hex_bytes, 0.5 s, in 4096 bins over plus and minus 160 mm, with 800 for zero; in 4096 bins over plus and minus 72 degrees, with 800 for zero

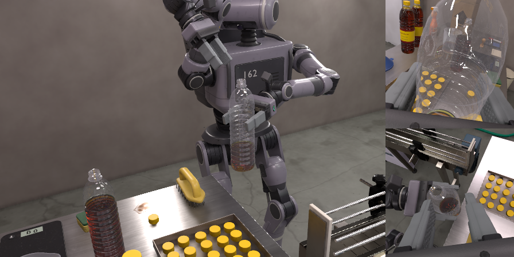R 61 240 1007, 53 77 -36, -56 0 -83, 42. L 99 413 988, -72 18 -67, -68 1 73, 73. Camera 692, -3 39 92, 100 7 0

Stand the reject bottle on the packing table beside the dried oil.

80370BB037FA8037FD9DB8008007FF800800800416
